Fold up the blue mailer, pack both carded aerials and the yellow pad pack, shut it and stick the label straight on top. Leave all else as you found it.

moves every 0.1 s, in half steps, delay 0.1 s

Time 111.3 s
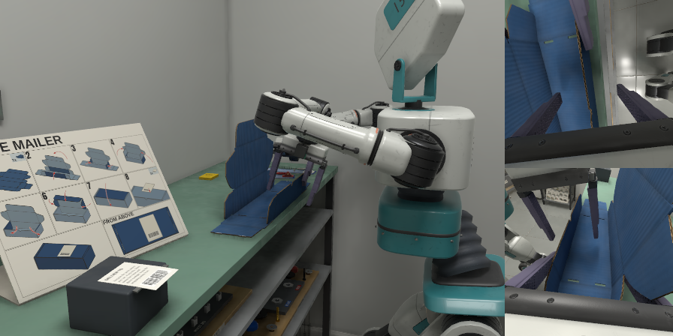C512 R523589605471557423406499535128e617543668 L527588576476597510590525466116e513523499

R496524499 L468438435487500467500
R497528497500502500495 L460452431487500469500
R498526496 L473474456491500481500
R500518497500500500500 L492492485
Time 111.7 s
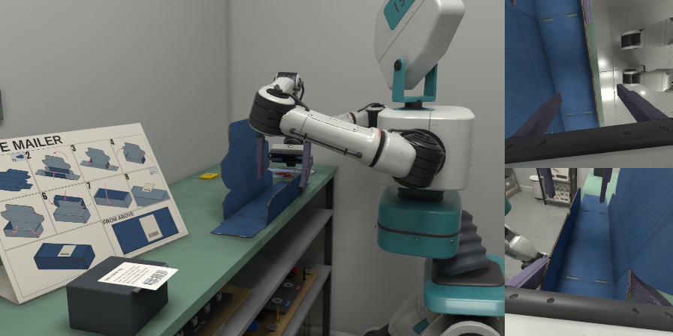C512 R522593605471557423407500535128e616544668 L520577564497600502593503465120e511524490

R500510500
R499504501 L496502496
R492502512 L472502474
R483502525 L448500450
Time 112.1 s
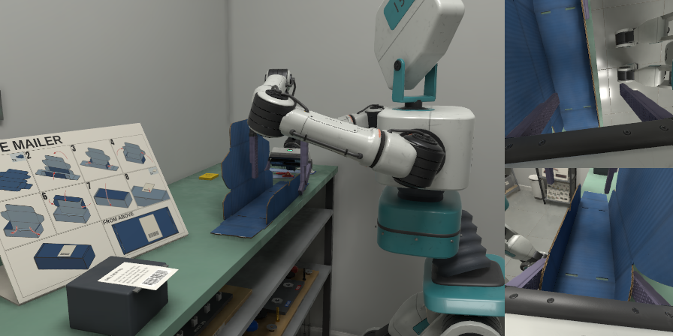C512 R522596605471557423406500535124e615545668 L519576562500600500593500464128e511524489

R476500529 L442500439
R478500526 L446502437
R488500516 L453506427504500498500
L457514420511500497500
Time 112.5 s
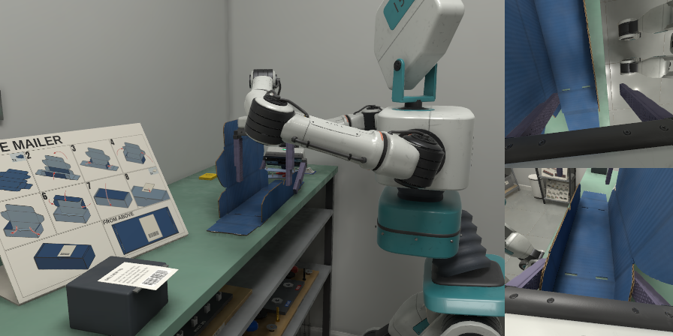C512 R518596610471557423406500535124e612546667 L507576550500600500593500464128e509526476

L450526427515500495500
L444536446515500495500
L445542474514500494500
L455544499513500495500e502524483
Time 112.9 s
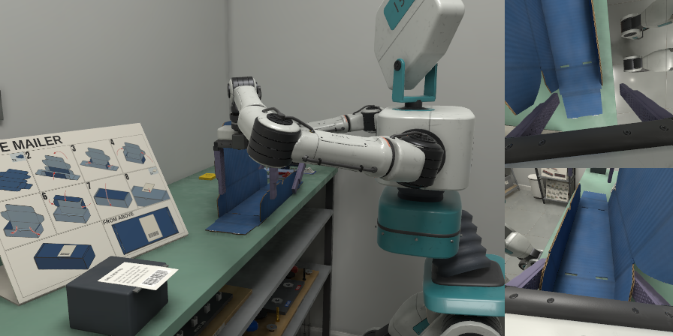C512 R518596611471557423406500535124e612546667 L494582534504599512593500464128e511537455

L469538510511498497500
L486528509511498497500
L496516504507500498500
hold
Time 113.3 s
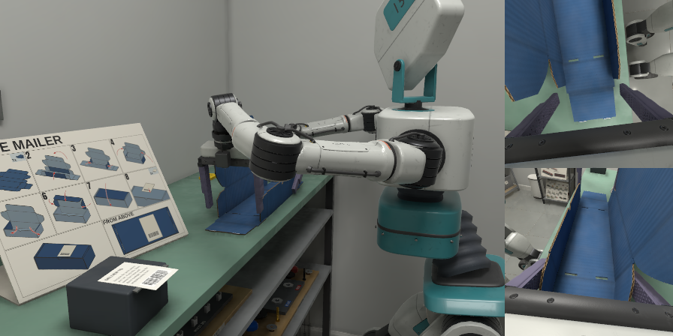C512 R518596611471557423406500535124e612546667 L489589535508598520594500465128e511540453

hold
L506510503504498498500
L510518507510496495500
L512520522520498494500
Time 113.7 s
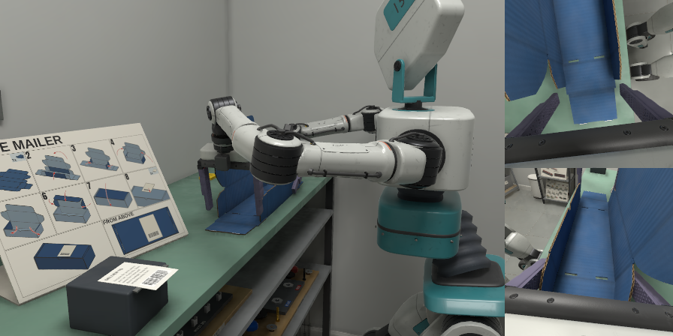C512 R518596611471557423406500535124e612546667 L489591536508597522594500465128e511541452

L513516536529500489476
L514510540532500489500
L511506535531500490460
L507502522518500495460
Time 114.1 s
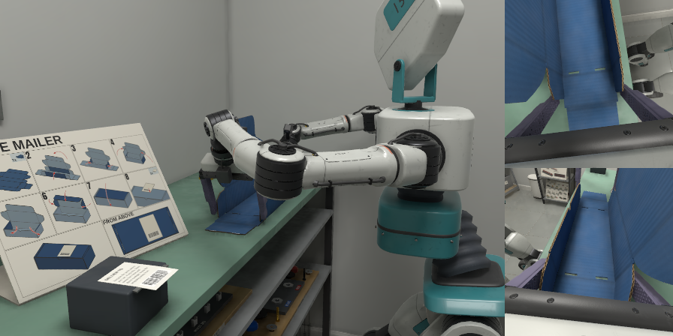C512 R518596611471557423406500535124e612546667 L492594542515591540594500466128e513547448

L503500508506500497460
L503500503501500499490
L500500500500500500490
L500500500500500500490
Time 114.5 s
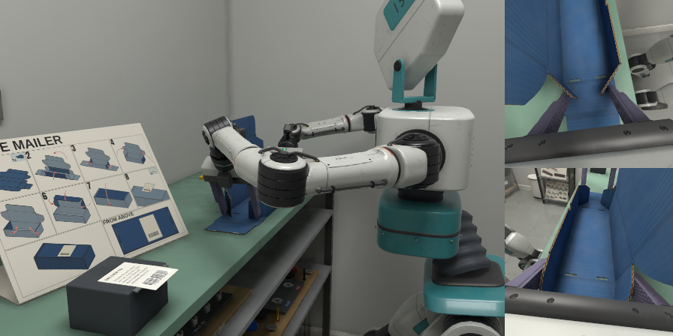C512 R518596611471557423406500535124e612546667 L493595545517586547594500466083e514549446

L500500500500500500490
L500500500500500500490
L500500500500500500490
L500500500500500500490
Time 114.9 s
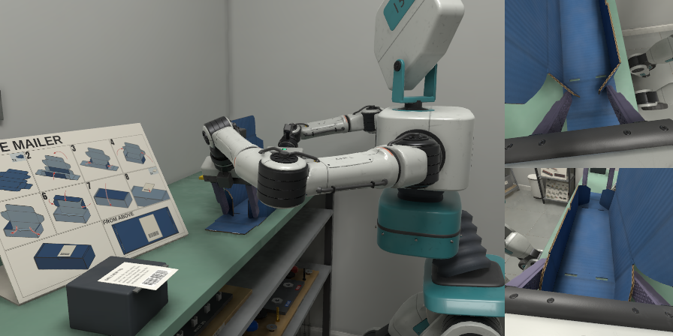C512 R518596611471557423407500535124e612546667 L493595545517587547594500466074e514549446

L501500501500500500460
L501500501500500500468
L500500500
hold
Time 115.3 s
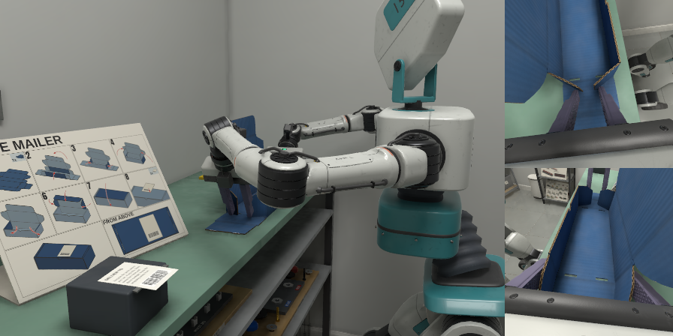C512 R518596611471557423406500535124e612546667 L493595545517587547594500466040e514549446

L500500503500500503500
L505498515505500518500
L508496532510500534500
L512492546503498538500
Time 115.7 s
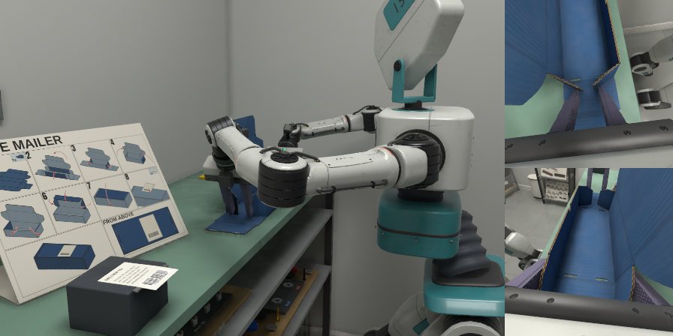C512 R518596611471557423406500535124e612546668 L494595547509587549594510466040e515549444

L514490556490496534500
L515494563474492528500
L514494559468490520532
L509494538479492511500
